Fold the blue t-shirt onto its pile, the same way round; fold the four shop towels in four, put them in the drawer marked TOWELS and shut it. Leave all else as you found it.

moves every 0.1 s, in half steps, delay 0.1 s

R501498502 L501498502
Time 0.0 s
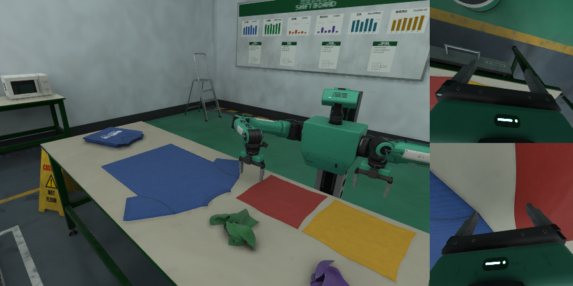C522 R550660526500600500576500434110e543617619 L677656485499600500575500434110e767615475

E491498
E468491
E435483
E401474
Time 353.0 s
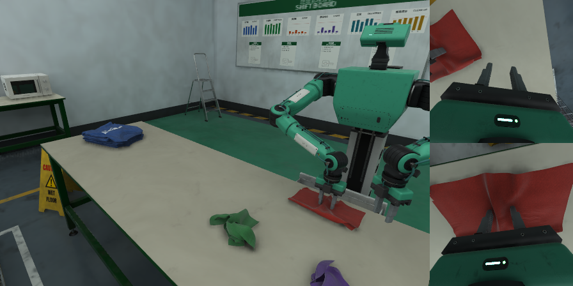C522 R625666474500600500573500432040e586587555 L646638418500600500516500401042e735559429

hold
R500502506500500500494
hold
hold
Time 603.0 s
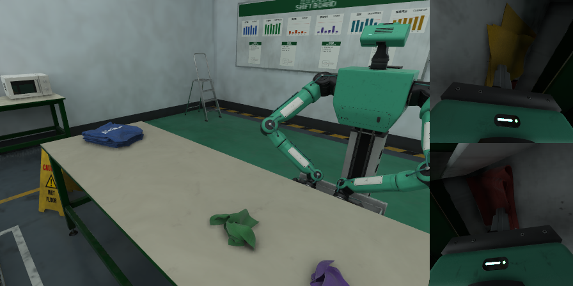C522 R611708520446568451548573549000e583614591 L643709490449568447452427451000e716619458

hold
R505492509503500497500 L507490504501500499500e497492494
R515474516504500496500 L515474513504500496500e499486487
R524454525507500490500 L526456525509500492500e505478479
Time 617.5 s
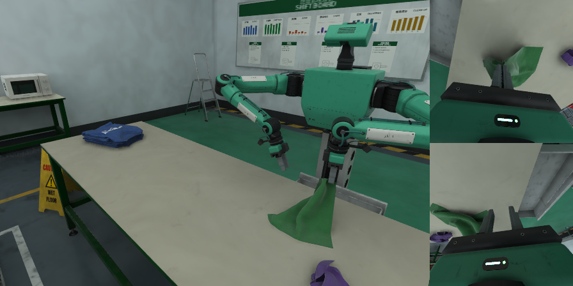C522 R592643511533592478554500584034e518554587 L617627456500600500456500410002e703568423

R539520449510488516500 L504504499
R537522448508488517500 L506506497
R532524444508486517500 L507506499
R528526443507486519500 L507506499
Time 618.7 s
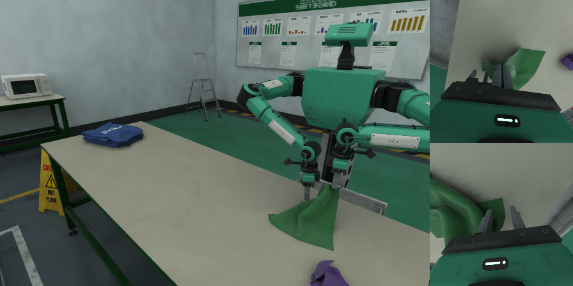C522 R605659479506600498532500595040e544559538 L619631453500600500456500410002e706570423

hold
hold
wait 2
R498498504 L498498504
R497498506
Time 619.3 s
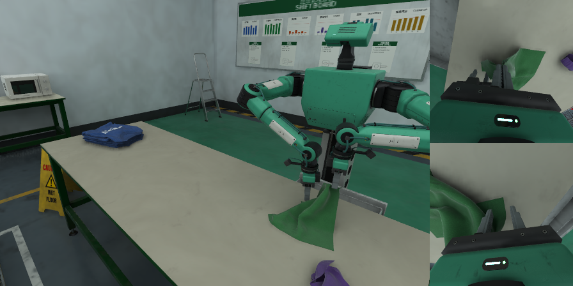C522 R605659479506600498532500595040e544559539 L619631453500600500456500410002e706570423

hold
hold
hold
R500506503500500503500
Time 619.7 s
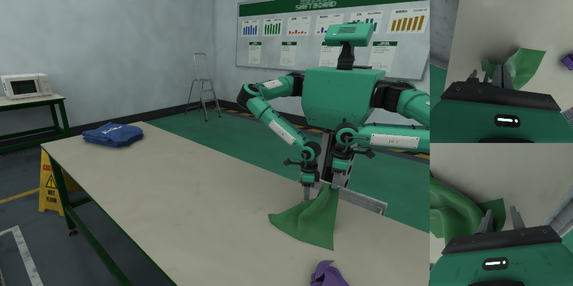C522 R605659480506600498532500595040e544559539 L619631453500600500456500410002e706570423

R500516503500500506500
R500520503498500507500
R500518503498500507500
R501518504500500506500
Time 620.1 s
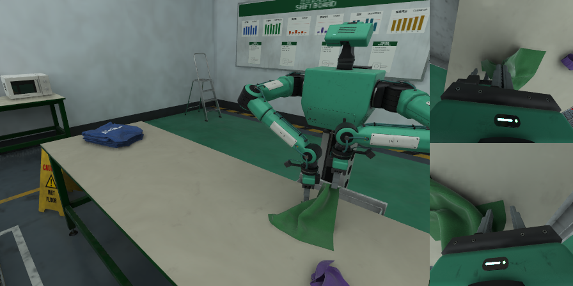C522 R605662480503600498532501595040e546561537 L619631453500600500456500410002e706570423

R500518506500502506500
R498510504
hold
hold
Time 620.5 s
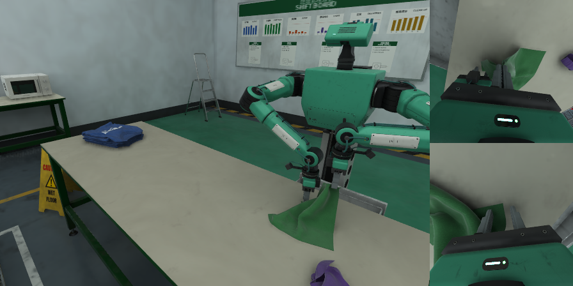C522 R605665480499600498533502594040e547562536 L619631453500600500456500410002e706570423

hold
R501506501
R500512503
R500510503
hold
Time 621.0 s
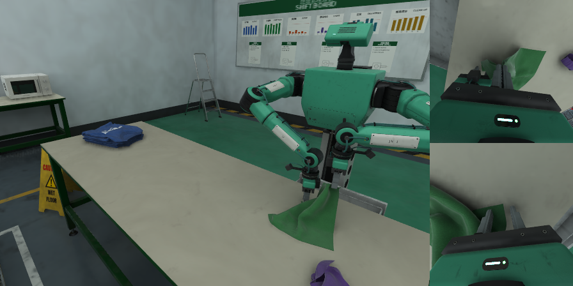C522 R605667480499600497533503594040e547563536 L619631453499600500456500410002e706570423

L500498503
hold
R500502503501500501494
R500502500
R497502497500500500487
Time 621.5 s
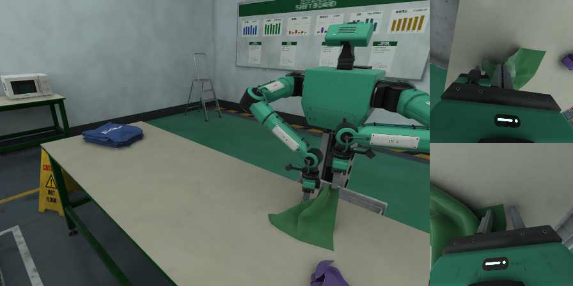C522 R605667480499600498533503594034e548563535 L619631453500600500456500410002e706570423

R497502497e503500497
R497502497497500500492
R497502494
R496502496499500501493
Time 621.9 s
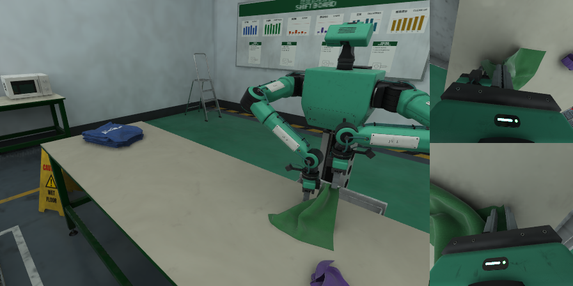C522 R604667478499600496533504594019e548562535 L619631453499600500456500410002e706570423

R497502494496500501500
R496502496494500503496
R496502496489500505500
R497502497484500504495
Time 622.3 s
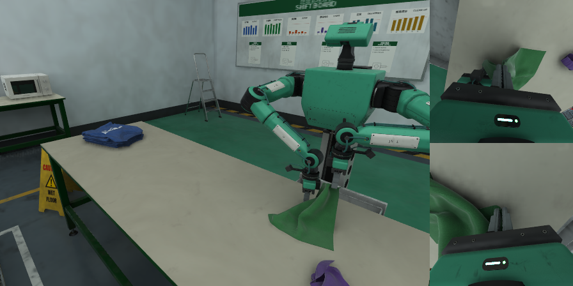C522 R603667476497600493533508594006e548562535 L619631453499600500456500410002e706570423

R499502499486500503500
R497502500490500504500
hold
hold
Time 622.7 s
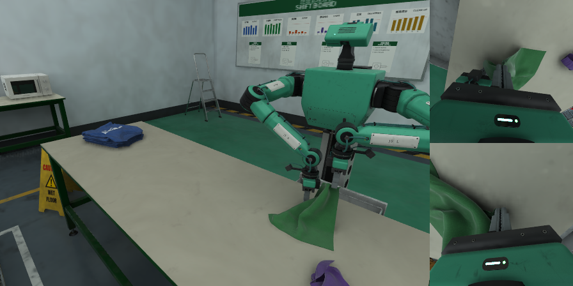C522 R604667476495599484532517593002e548561535 L619631453499600500456500410002e706570423

hold
R498502510501500499500
R498500518504500499500
R499500525507500499500
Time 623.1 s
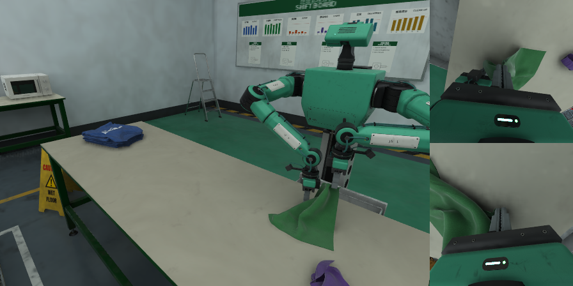C522 R603667477495599485532515593002e547561536 L619631453500600500456500410002e706570423

R502498528509500497500
R502496528509500497500
R501496524507500499512
R500494514507500499500 L500498503
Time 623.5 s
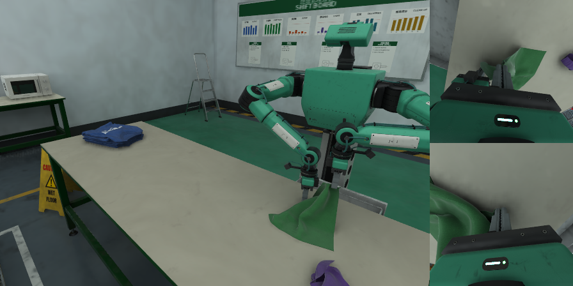C522 R604666482497600491533510594002e546561537 L619631453500600500456500410002e706570423

R500494506506498497516
R501492501506500497500
R501492501506500497509e504496496
R501490499504500499500
